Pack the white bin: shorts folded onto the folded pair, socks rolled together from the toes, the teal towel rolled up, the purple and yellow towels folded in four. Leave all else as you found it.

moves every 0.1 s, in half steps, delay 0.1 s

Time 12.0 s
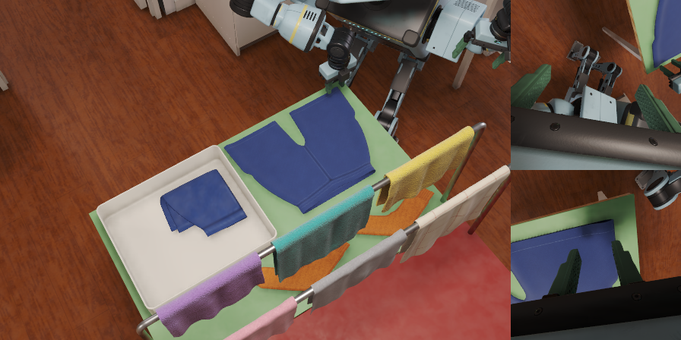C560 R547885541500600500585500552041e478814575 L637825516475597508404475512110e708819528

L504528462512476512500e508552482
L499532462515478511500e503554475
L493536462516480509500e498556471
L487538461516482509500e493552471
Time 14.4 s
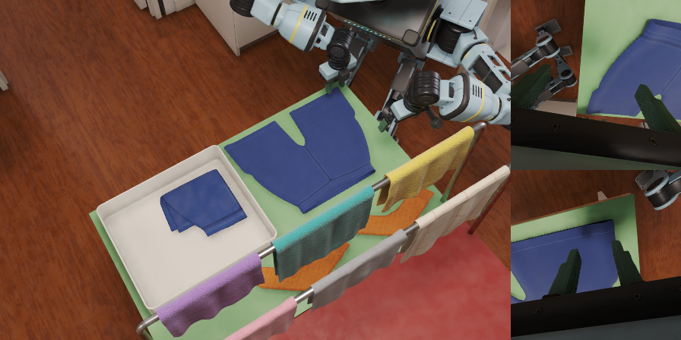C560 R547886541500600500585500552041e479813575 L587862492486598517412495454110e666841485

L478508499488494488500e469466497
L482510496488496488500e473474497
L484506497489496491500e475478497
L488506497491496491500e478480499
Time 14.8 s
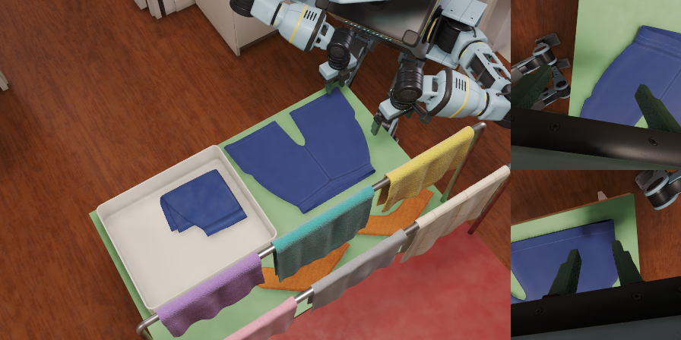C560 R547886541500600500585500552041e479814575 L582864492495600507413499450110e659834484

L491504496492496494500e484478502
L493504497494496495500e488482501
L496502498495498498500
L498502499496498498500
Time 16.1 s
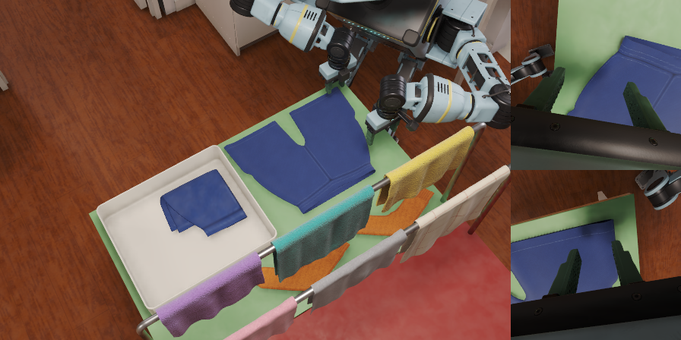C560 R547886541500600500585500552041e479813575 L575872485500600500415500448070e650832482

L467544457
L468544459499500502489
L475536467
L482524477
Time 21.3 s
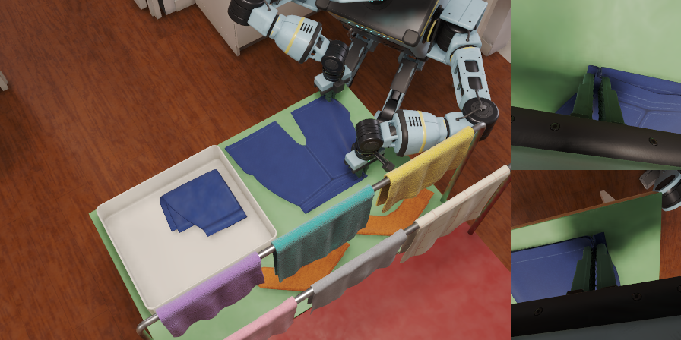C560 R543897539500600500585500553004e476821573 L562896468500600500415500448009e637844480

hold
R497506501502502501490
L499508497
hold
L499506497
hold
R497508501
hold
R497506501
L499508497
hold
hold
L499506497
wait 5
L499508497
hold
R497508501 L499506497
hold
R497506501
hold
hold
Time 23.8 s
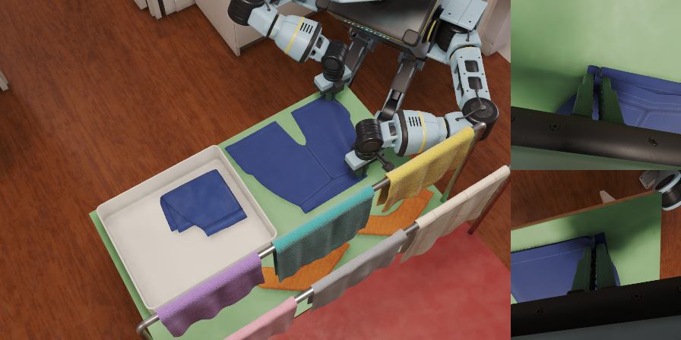C560 R543897539500600500585500552004e476821573 L562896468500600500415500448009e637844480

hold
hold
L499508497
hold
L499506497
hold
R497508501
hold
R497506501
hold
L499508497
hold
L499506497
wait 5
R497508501
hold
R497506501
L499508497
hold
hold
L501506498
hold
L499506497
hold
hold
R497494501 L499502497
R496480498 L497496497
R491462496 L495486496497500501500
R488448492500498500500 L494478495
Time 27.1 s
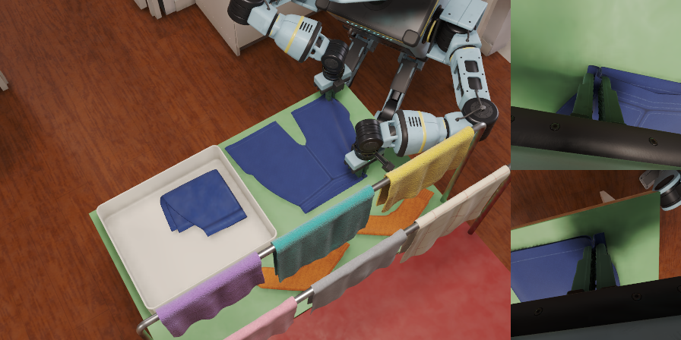C560 R543895539500600500585500552004e476820573 L562896468500600501415501448009e637844480

R484442491 L492474494
R482444487 L490476493499500502500
R476448485 L486476492
R473450481e488502512 L485478489497500501500
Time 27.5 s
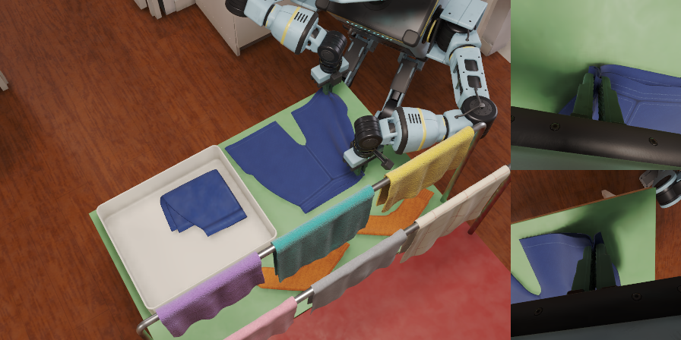C560 R539883537500600500585500553004e475815577 L560891467499600499415499448009e636841480

R470454480e487508509 L483478490497500501500
R463460479 L481480489499500502500
R461464476 L480482487499500502500
R459466473 L480484487
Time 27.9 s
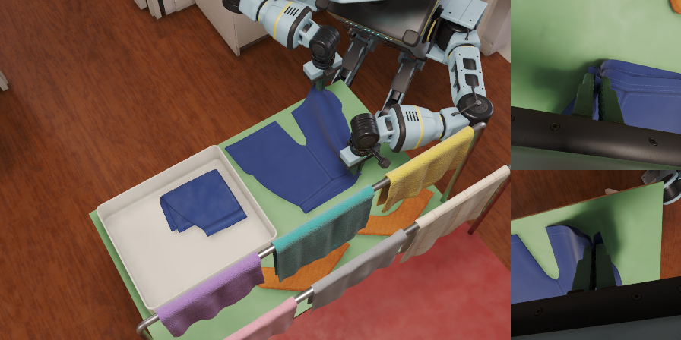C560 R532873532500600500585500553004e472816580 L556886465498600498415498448009e632839481

R456470471 L478484486498500504500
R454474471 L476486485
R453478472 L476488485497500501500
R451480472 L476490485497500501500
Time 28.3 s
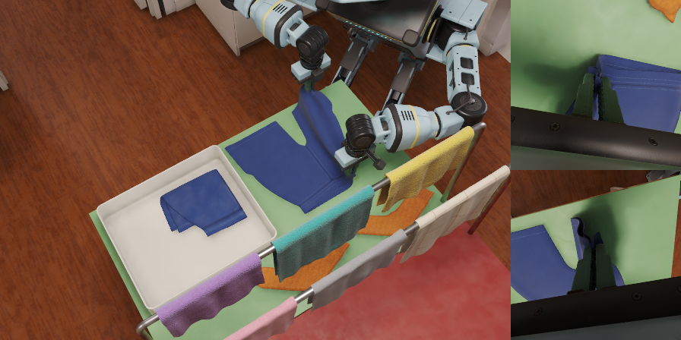C560 R523866526500600501585500553004e470815583 L551882461496600498415496448009e627838481

R450484469 L474492484497500503500
R450486469 L474492484
R450492469 L474496484498500504500
R450496469e500502500 L474498484
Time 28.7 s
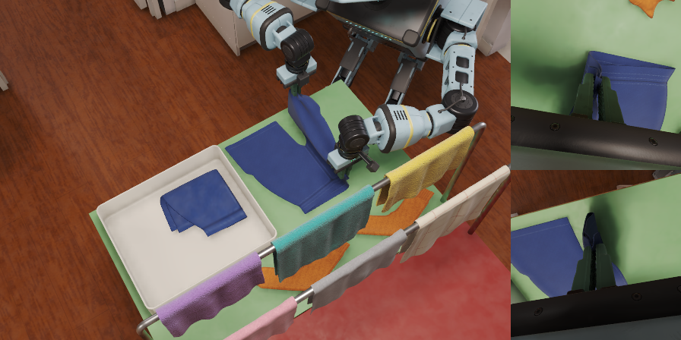C560 R512862519500600501585500552004e469816583 L546880458495600496415494448009e621837482

R449502468e501502498 L474500484
R449504468497500501500 L474500484497500503500
R449508468 L474504484
R450510469 L474504484
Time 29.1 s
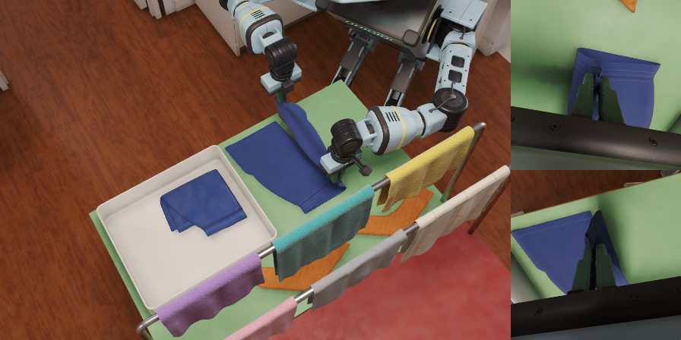C560 R501862512500600501585500552004e469818582 L540880454493600495415491448009e615837484

R450512469 L474504484498500504500
R450514469 L474504484
R452518470 L476508485
R453524472 L477510488497500501500
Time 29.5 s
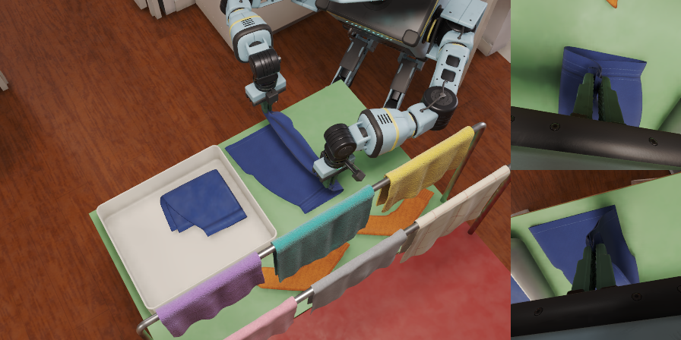C560 R490865505500600501585499552004e470821579 L534881451491599494415489448009e608837486

R455530473499500502500 L478512486497500503500
R459534475 L480514487
R464540477 L482518487
R465544480 L484520491499500502500
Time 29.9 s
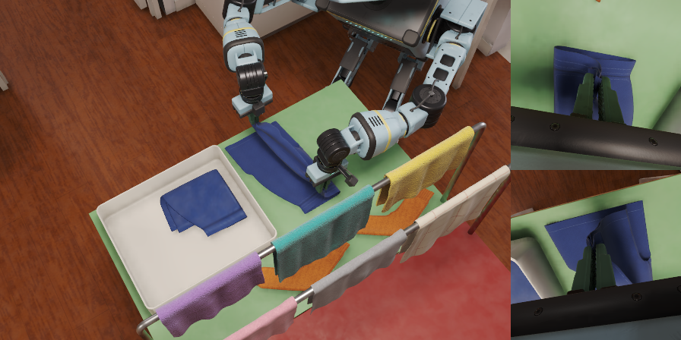C560 R480871500500600501585499552004e471825576 L529883448490599493415488448009e601839489

R471550482 L486522492
R476552485 L489524491497500501500
R481554489 L490524493497500501500
R484554493 L494524495
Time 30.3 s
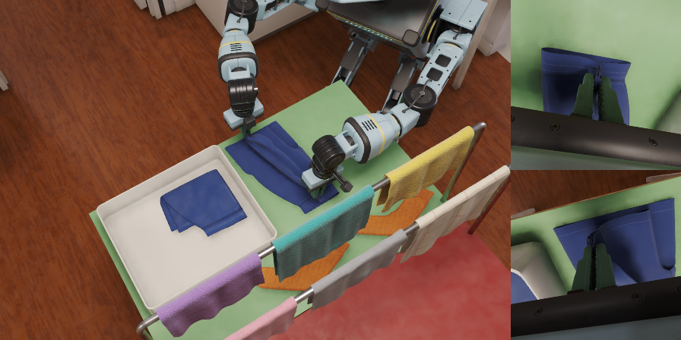C560 R474882496500600501585500552004e472832573 L526888446489599492416486448009e597841491

R489544495 L497520497
R495532498 L499516497
R498518499 L498508499
hold
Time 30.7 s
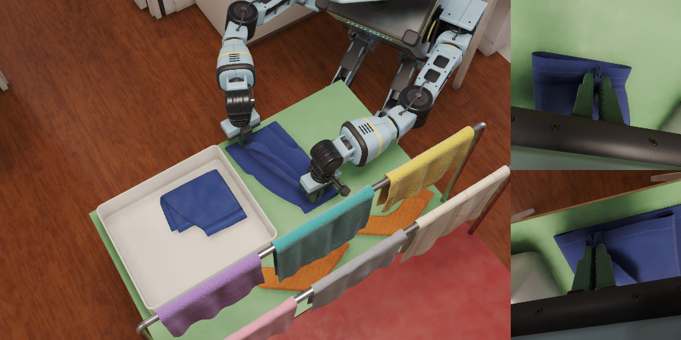C560 R471892494500600501585500552004e472837572 L525892445488599492416486448009e595844492

hold
hold
R505490504
R510480507
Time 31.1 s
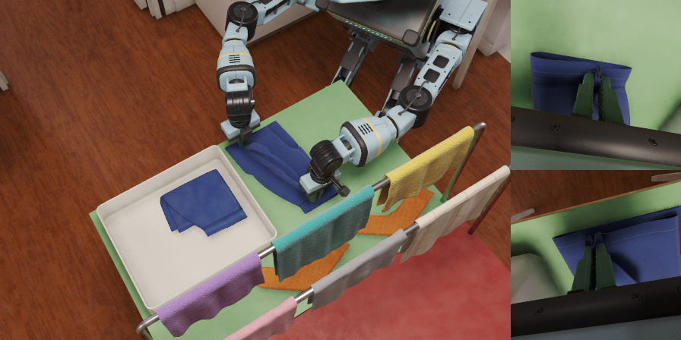C560 R471893494500600501585500552004e472837571 L525893445488599492416486448009e595844492

R516470509
R518464513e496474509
R520462513e497470512
R522460514
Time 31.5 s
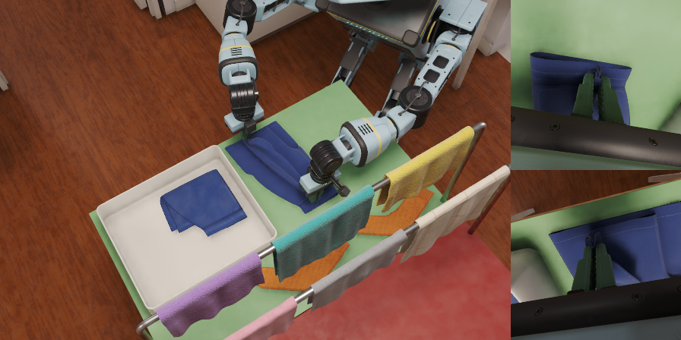C560 R475886497499600500585500552004e471833574 L525893445488599492416486448009e595844492

R522460514
R524464515
R526462516
R528466517
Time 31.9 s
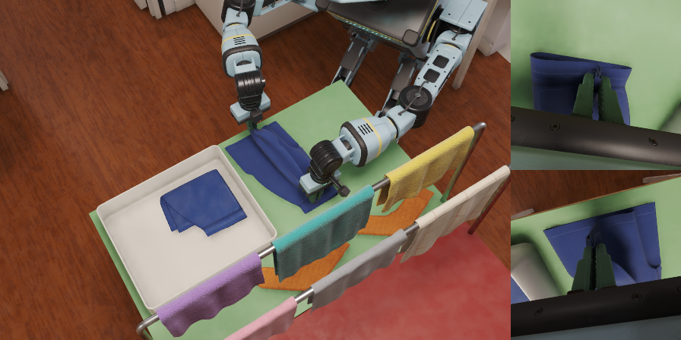C560 R480877500499600500585500552004e470828576 L525893445488599492416486448009e595844492

R529468519
R530472520
R532474521
R536478523
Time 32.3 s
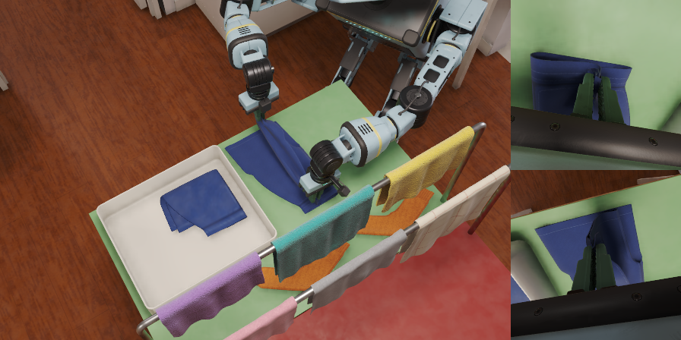C560 R486870504499600500585501552004e469824579 L525893445488599492416486448009e595844492

R536480523
R536480523
R537482525
R533488524
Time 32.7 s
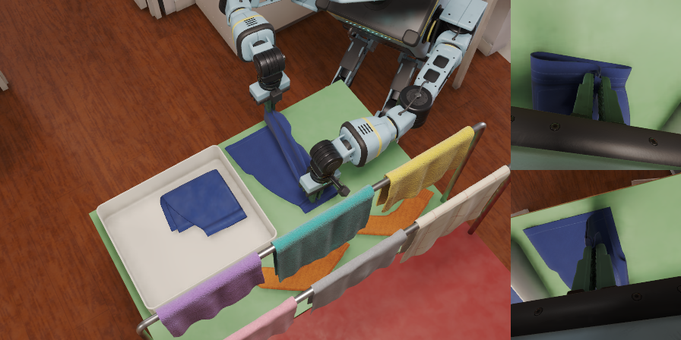C560 R495866509499600500585501552004e469821581 L524893445488599492416486448009e595844492

R517506512
R498524499
R481534489
R471532482
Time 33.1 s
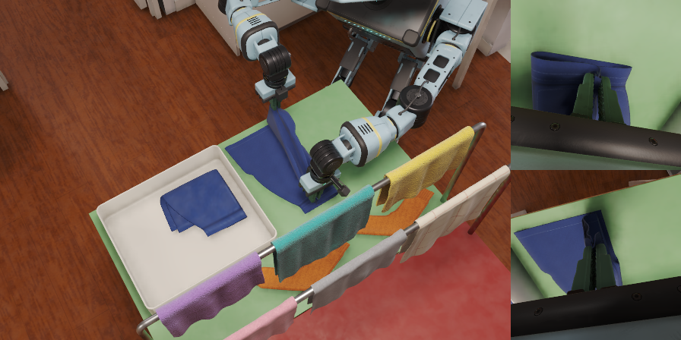C560 R497868510499600500585501552004e468821582 L525893445488599492416486448008e595844492

R467530481
R468528479e501512492
R468528479e503508493
R467528481e502512490
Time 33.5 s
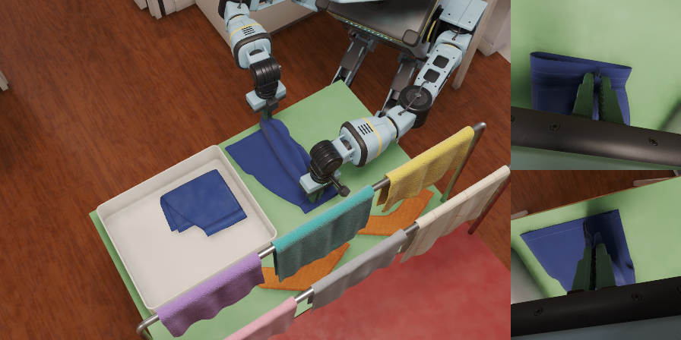C560 R490875506500600501585500552004e468825580 L525893445488599492416486448008e595844492

R469528482
R470528480
R470530480
R470530480
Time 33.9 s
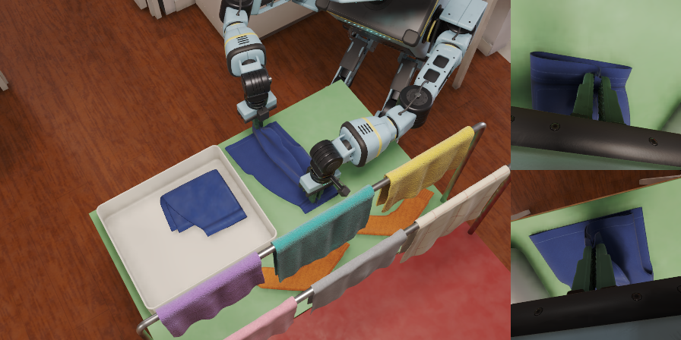C560 R483881502500600501585500552004e468828578 L525893445488599492416486448008e595844492

R469530482
R467530481
R469530482
R471528481
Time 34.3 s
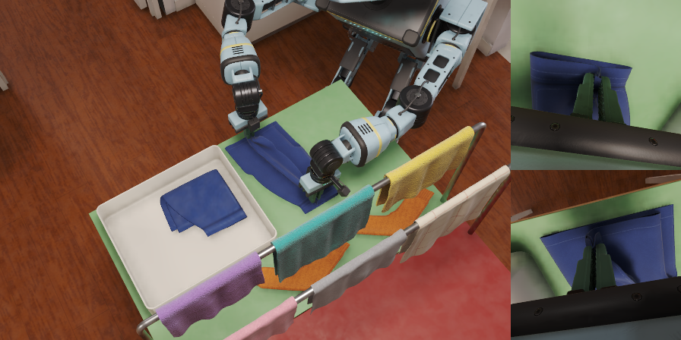C560 R476888498500600501585500552004e469833575 L525893445488599492416486448008e595844492

R476524485
R483518490
R492510494
hold
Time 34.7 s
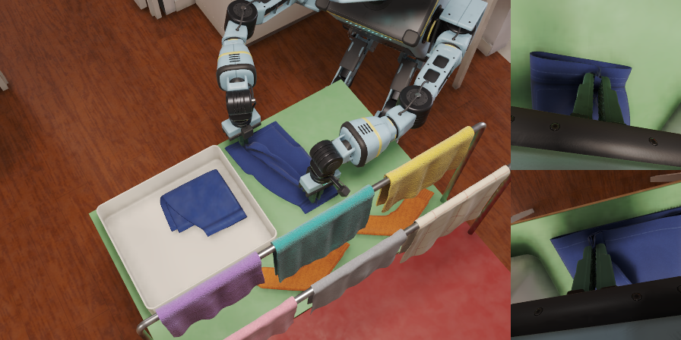C560 R472893495500600501585500552004e471836572 L525893445488599492416486448008e595844492

R498500499499500502500
hold
R499500502500500500516 L500500500500500500512
hold
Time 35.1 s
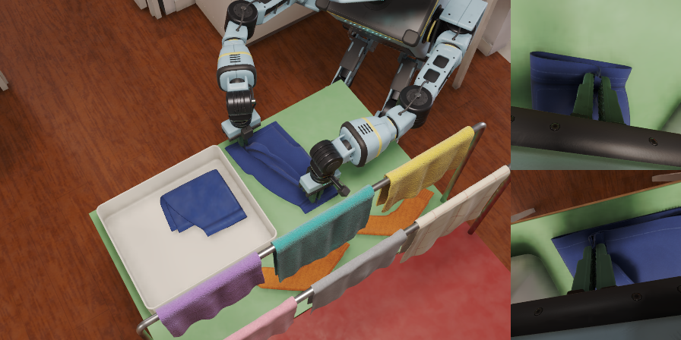C560 R472893495499600500585500553005e471837572 L525893445488599492416486448008e595844492

hold
hold
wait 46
R500500500500500500515 L500500500500500500515
hold
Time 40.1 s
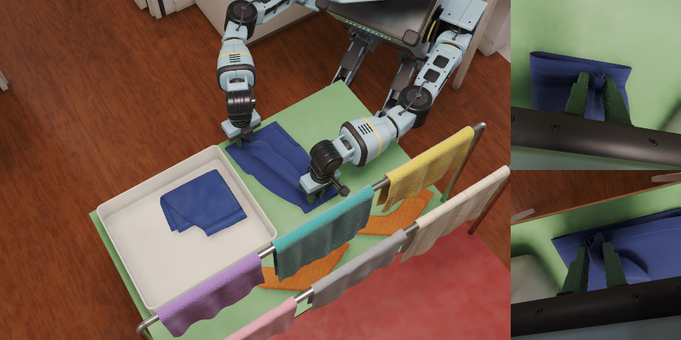C560 R472893495500600500585500553020e471837572 L525893445488599492416486448020e595844492

hold
hold
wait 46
R500498500500500500510 L500500500500500500510
R500494500 L500496500
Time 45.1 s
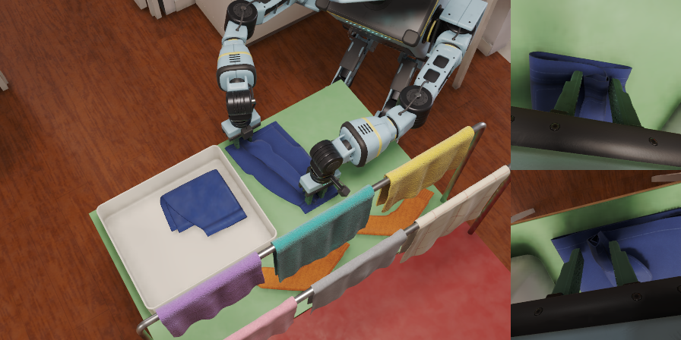C560 R472893495500600500585500553035e471837572 L525893445488599492416486448035e595844492

R501492498 L500492500
R501494498 L500492500
hold
hold
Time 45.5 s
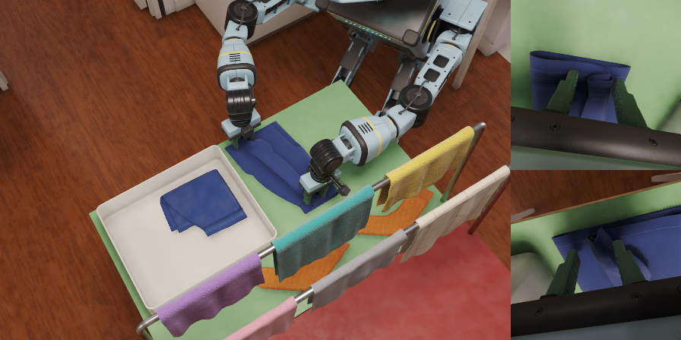C560 R472892495500600500585500553045e472836572 L525892445488599492416486448045e595843492

hold
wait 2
R499482502500492500503 L502482501500506500500
R501462503500484500505 L502464501500514500505
R506450505500476500500 L505454502498524499500
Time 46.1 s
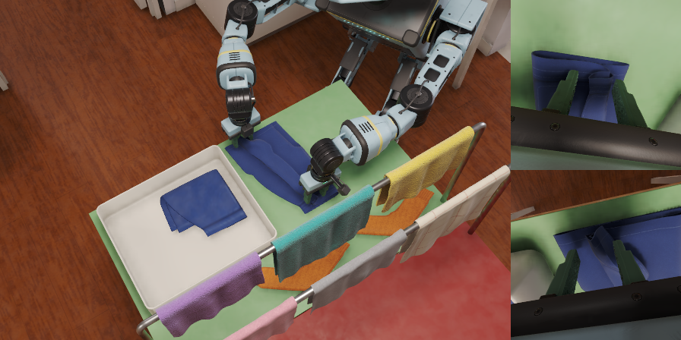C560 R471889495500600500583500556049e472835572 L525889445488599492414486451046e595842492

R510452507500470500500 L508456506497532497500
R509470504501468503500 L508470506496532498500
R505488502502466505500 L505488504494532499500
R508498501501466507500 L505498504495534498500
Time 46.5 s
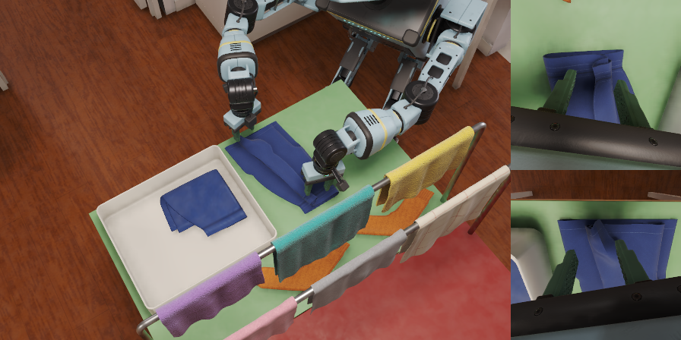C560 R473881496498600500568501573050e472831573 L526881446487599492405486472050e597838491

R512498503501466507500 L504496506495534498500
R515498507501466507500 L507496510492532499500
R517498506501466507500 L508496512492532499500
R520498505501468507500 L509496515494534499500
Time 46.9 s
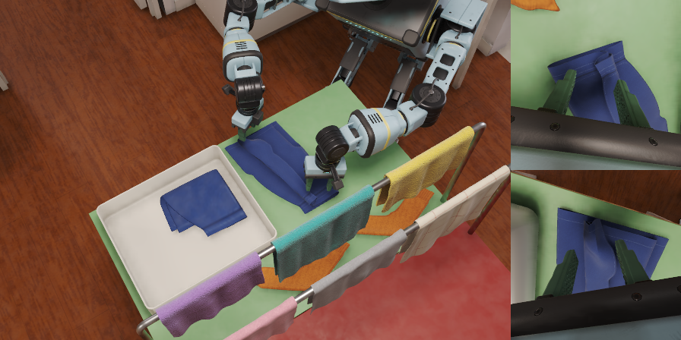C560 R476880497493600500546504589050e471830574 L528880448487599490401486498050e602838489

R522496505501468507500 L509496515494534499500
R525496507501466507500 L510498516494532499500
R527498508502466505500e499488508 L511498518495532498500
R529498509502466505500 L511498520495534498500
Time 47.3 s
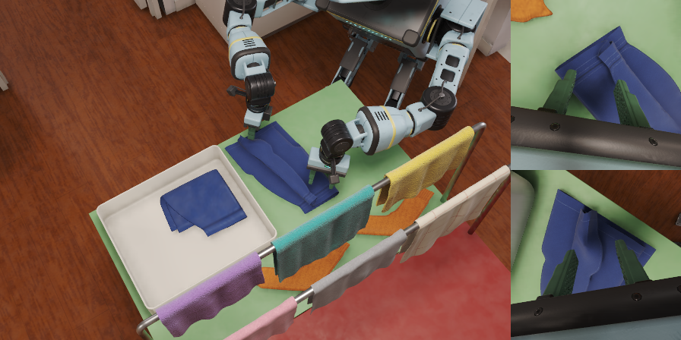C560 R481880498487599498521505598050e471829575 L530880452484598488404488524050e608837486

R531498509501466507500 L510496522494534499500
R533498508501468507500 L512496523494532499500
R533498508501468507500 L514498524492532499500
R536500507501466507500 L514498524492534499500
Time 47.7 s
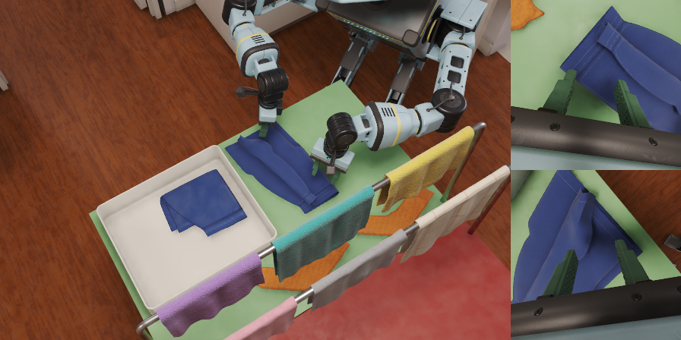C560 R488879500483598495496505600050e471827576 L532879457482598487413491549050e614837484

R538500508502466505500 L515498526495534498500
R540500509502466505500 L514498528495532498500
R539498511501466507500 L516500527495532498500e528494495
R540498509501468507500 L516500527494534499500
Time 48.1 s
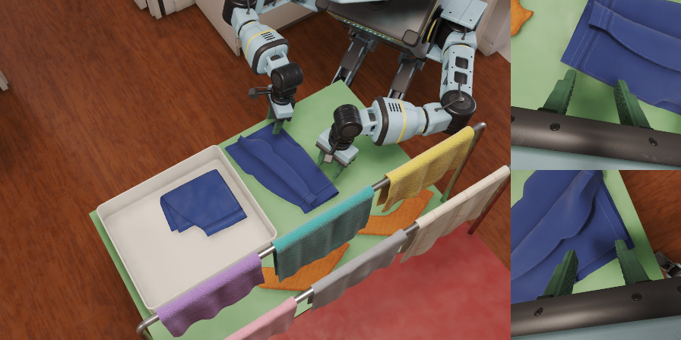C560 R496879502480598491469503595050e471826576 L535879462480597486428495570050e621837482

R540500509502468505500 L514500528494532499500
R532500508502474505500 L512500523496526498500
R522500505500482504500 L508500517496518498500
R512500503501490503500 L506500507498510499500
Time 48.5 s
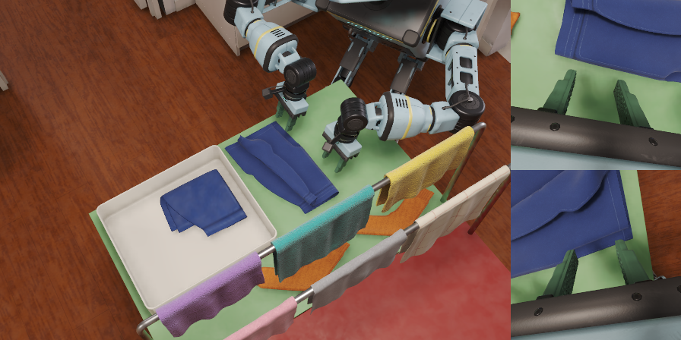C560 R504879504478597487450500586050e472824575 L538879468478597487445499584050e626837482

hold
L500500500
R500500500
L498500499
R499504497501500498500 L495504498501498498500
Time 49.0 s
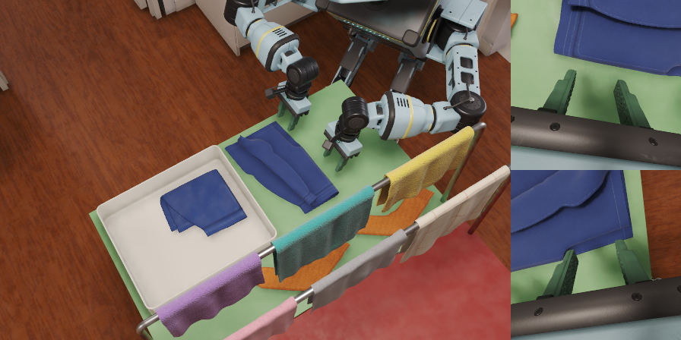C560 R505879504478597486447500585050e473824575 L539879468478597487448500585050e627837481

R494508495502500496500 L487508494502498496500
R489512491502500495500 L480514491502498495500
R487516490503500493500 L476516489505496494500
R488518488503500493500 L475516487505496494500
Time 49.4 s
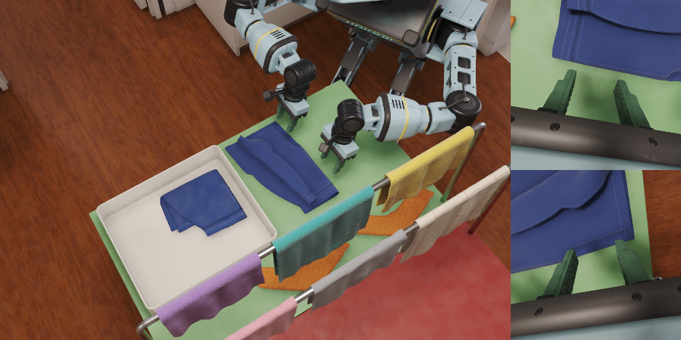C560 R504880503480597488447500585050e472826575 L536880467480597488447500585050e623837482

R488516488503500493500 L473516486505496494500
R488516488504500491500 L474518489505496494500
R487518490506500492500 L474518489504496491500
R487518490507500490500e502510495 L474520489504496491500
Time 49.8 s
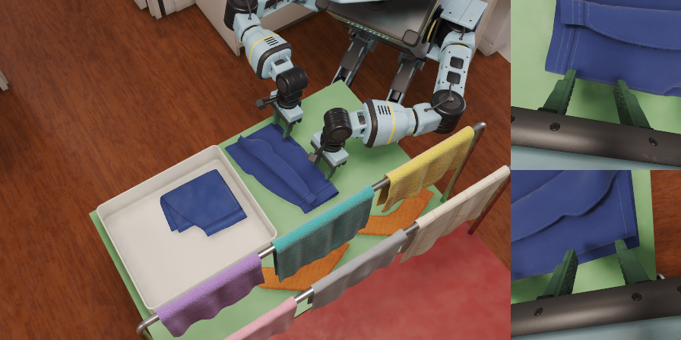C560 R501884500486599491447501585050e472829574 L531884464486599492444499583050e613839484

R488520488505500489500 L476522489507494490500
R487524490505502489500 L483524490507494490500
R488528492507502490500 L487524494506492492500
R488530492506500492500 L492526494502492495500
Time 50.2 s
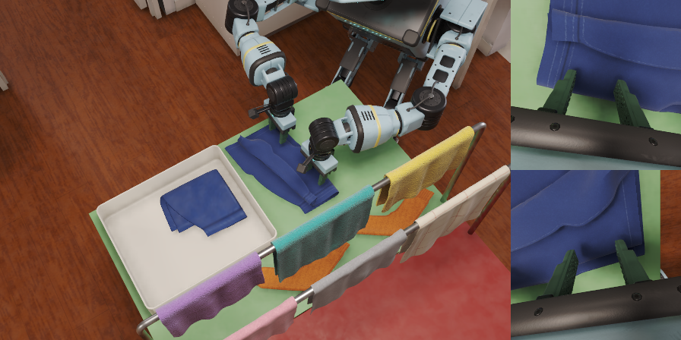C560 R498889498494600496448501585050e472833572 L526889462494600496441499581050e601841489

R489530491502498495500 L492526494502492496500
R482518487 L486516492499492502500
R474506484 L481506489498492505500
R471500482 L482500487498492505500
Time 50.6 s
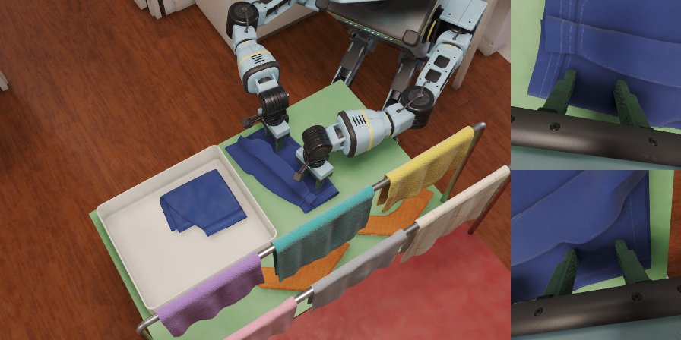C560 R495895496499600499447500585050e473837571 L523894460496600498436499577050e596843491

R469500482499500502500 L482500487496494505500
R469498482 L479500488496496505500
R469498482 L480500487498496505500
R470500480498500504500 L480500487497496507500
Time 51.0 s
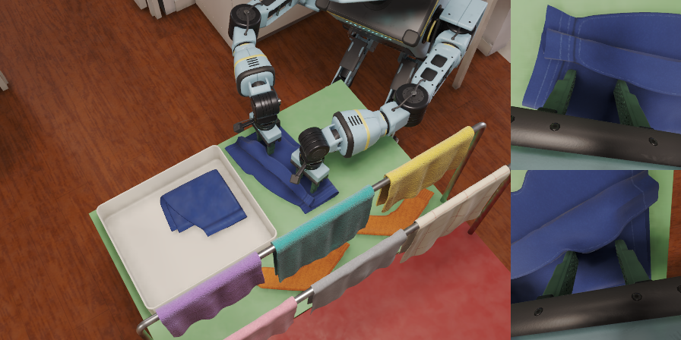C560 R488895492498600499447500585050e474838569 L519894458492600495432498573050e592844494

R468500479 L480500487497494507500
R467498481497500503500 L477500488497492507500
R469498482496500505500 L477500488496492509500
R470498480498500505500 L477498488496492509500
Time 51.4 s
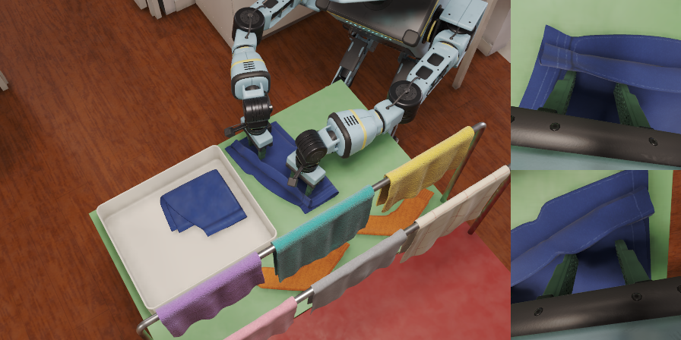C560 R481895488497600497447500585050e477839566 L514894455487599493429496570050e588844497

R470498480498500505500 L478498486496492509500
R468496479495500506500 L478498486495490511500
R469492482494500508500 L478496486494490513500
R480484487493500510500 L485486489495490511500
